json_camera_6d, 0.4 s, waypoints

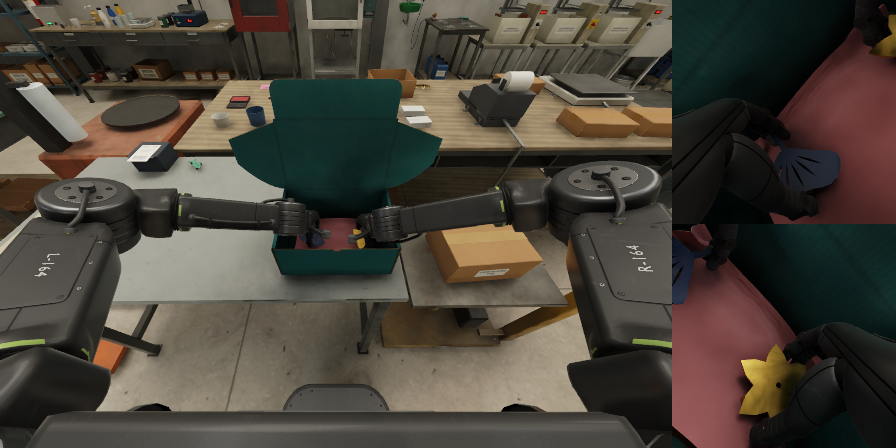R 82 41 665, 0 64 77, -18 -75 63, 59, tips 12 0 105, 20 73 105, 5 70 105, -8 36 47, -18 35 43. L -71 30 673, 0 64 77, -16 76 -63, 60, tips 13 -2 105, 20 -74 106, 5 -76 106, -9 -36 47, -18 -35 43. Base. Head 0 50. Camera 576, 0 -64 -77
{"right": {"position": [0.082, 0.041, 0.665], "rotation": [-0.983, 0.138, -0.119, -0.182, -0.754, 0.631], "gripper": 0.059, "thumb": [0.012, 0.000, 0.105], "index": [0.020, 0.073, 0.105], "middle": [0.005, 0.070, 0.105], "ring": [-0.008, 0.036, 0.047], "little": [-0.018, 0.035, 0.043]}, "left": {"position": [-0.071, 0.030, 0.673], "rotation": [0.987, 0.124, -0.103, -0.161, 0.759, -0.631], "gripper": 0.060, "thumb": [0.013, -0.002, 0.105], "index": [0.020, -0.074, 0.106], "middle": [0.005, -0.076, 0.106], "ring": [-0.009, -0.036, 0.047], "little": [-0.018, -0.035, 0.043]}, "base": [0.000, 0.000, 0.000], "head": [0.001, 0.871]}

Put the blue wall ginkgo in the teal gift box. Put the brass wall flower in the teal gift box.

{"right": {"position": [0.082, 0.043, 0.666], "rotation": [-0.983, 0.138, -0.119, -0.182, -0.754, 0.631], "gripper": 0.044, "thumb": [0.013, 0.008, 0.106], "index": [0.019, 0.068, 0.105], "middle": [0.005, 0.070, 0.105], "ring": [-0.008, 0.036, 0.047], "little": [-0.018, 0.035, 0.043]}, "left": {"position": [-0.071, 0.032, 0.675], "rotation": [0.987, 0.124, -0.103, -0.161, 0.759, -0.631], "gripper": 0.045, "thumb": [0.013, -0.010, 0.105], "index": [0.019, -0.069, 0.106], "middle": [0.006, -0.074, 0.106], "ring": [-0.009, -0.035, 0.047], "little": [-0.018, -0.035, 0.043]}, "base": [0.000, 0.000, 0.000], "head": [0.003, 0.872]}
